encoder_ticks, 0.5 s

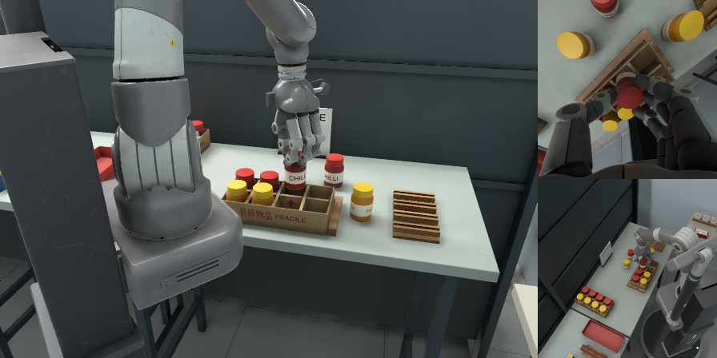R joints -66 12 -45 126 -8 56 96, 428 147 152, -1 -8 -100, -6 -100 8, 39, tips 0 -28 176, 30 19 176, 0 34 179, -30 20 176. Torso joints 765. Camera -133 -603 591, 48 74 -48, 83 -55 -1
1293,2190,1533,3478,1953,2682,3138,39,0,-28,176,30,19,176,0,34,179,-30,20,176,765

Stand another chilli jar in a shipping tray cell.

1300,2204,1540,3488,1975,2658,3135,25,0,-17,172,30,19,176,0,17,175,-30,20,176,765
